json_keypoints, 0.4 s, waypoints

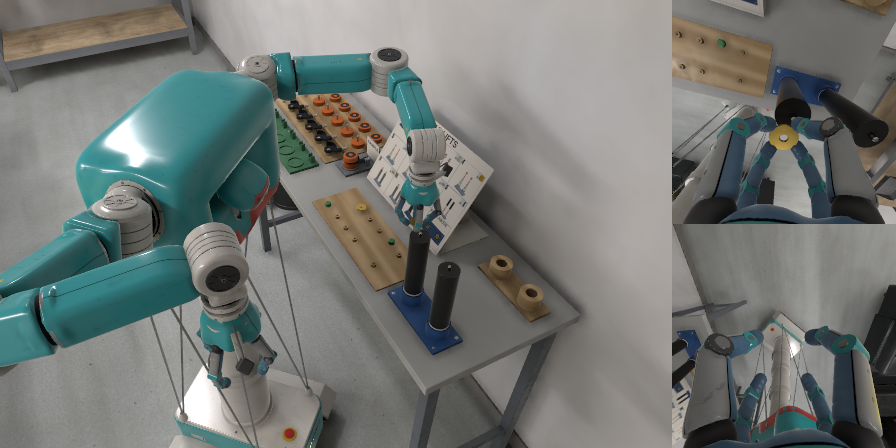R 308 -401 437, 0 0 -100, -100 8 0, 62, tips 0 -38 123, 38 0 123, 0 38 123, -38 0 123. L 473 156 278, 0 0 -100, 97 24 0, 27, tips 0 20 123, 21 0 123, 0 -20 123, -20 0 123. Base. Camera 592 -782 1120, -24 70 -67, 95 31 -1
{"right": {"points": [307.9, -401.3, 557.4, 349.4, -404.9, 437.5, 267.2, -397.9, 437.2], "thumb": [0.0, -38.0, 123.0], "index": [38.1, 0.0, 123.1], "middle": [0.0, 37.9, 123.1], "ring": [-38.3, 0.0, 123.3]}, "left": {"points": [472.7, 155.9, 398.2, 495.5, 161.9, 278.2, 449.7, 150.4, 278.2], "thumb": [0.0, 20.2, 122.9], "index": [20.6, 0.0, 122.8], "middle": [0.0, -20.5, 123.2], "ring": [-20.1, 0.0, 123.1]}, "base": [0.0, 0.0, 0.000]}

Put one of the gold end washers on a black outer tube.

{"right": {"points": [308.2, -401.4, 556.6, 349.5, -405.0, 436.7, 267.6, -398.0, 436.5], "thumb": [0.0, -37.7, 123.0], "index": [38.6, 0.0, 123.0], "middle": [0.0, 38.6, 123.1], "ring": [-38.5, 0.0, 123.2]}, "left": {"points": [544.6, 95.8, 398.2, 561.1, 100.0, 278.3, 529.3, 92.0, 278.1], "thumb": [0.0, 18.3, 122.2], "index": [18.3, 0.0, 122.0], "middle": [0.0, -17.5, 122.2], "ring": [-17.3, 0.0, 122.2]}, "base": [0.0, 0.1, -0.001]}
